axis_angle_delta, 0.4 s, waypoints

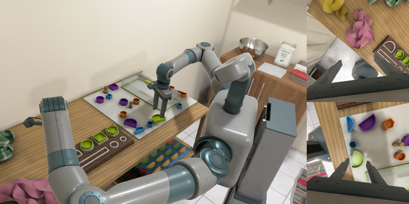R 412 -306 70, 0 0 -100, 76 -65 1, 68. L 553 368 226, -1 0 -100, 48 -88 0, 128. Base. Camera 86 917 1023, 23 -78 -58, -93 -36 11

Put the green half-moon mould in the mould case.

right position: 0.0 -0.1 -3.5; rotation: 0.68 0.02 0.73 0.6
left position: 0.0 0.0 0.0
base: 0.0 0.0 0.0
